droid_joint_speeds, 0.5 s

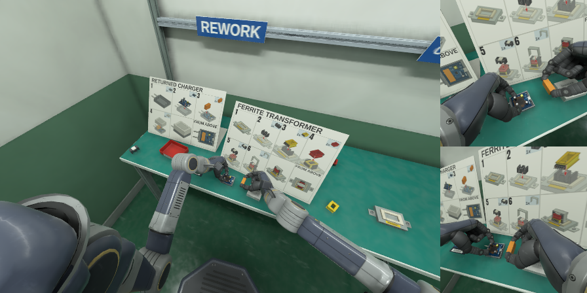R joints 61 43 -117 106 -4 -36 114, 457 1 55, 17 75 -64, 98 -22 0, 15, tips 16 26 124, 16 67 125, 7 45 63, -10 43 56, -22 42 51. L joints 0 8 -1 100 26 -72 0, 479 89 30, -7 -40 -91, -99 16 0, 11, tips 15 -28 124, 15 -63 125, 7 -44 64, -10 -42 58, -22 -42 52. Torso joints 582. Base. Head 14 48. Camera 109 19 642, 65 16 -75, 24 -97 0

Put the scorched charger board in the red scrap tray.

[0.00, 0.00, 0.00, 0.00, 0.00, 0.00, 0.00, 1.00, -0.003, 0.000, 0.000, 0.000, 0.000, 0.000, 0.000, 0.000, 0.000, 0.000, 0.000, 0.000, 0.000, 0.000, 0.000, 0.00, 0.03, 0.00, 0.04, -0.01, -0.06, 0.03, 1.00, 0.000, 0.000, 0.000, 0.000, 0.000, 0.000, 0.000, 0.000, 0.000, 0.000, 0.000, 0.000, 0.000, 0.000, 0.000, 0.000, 0.000, 0.000, 0.000, 0.00, 0.00]
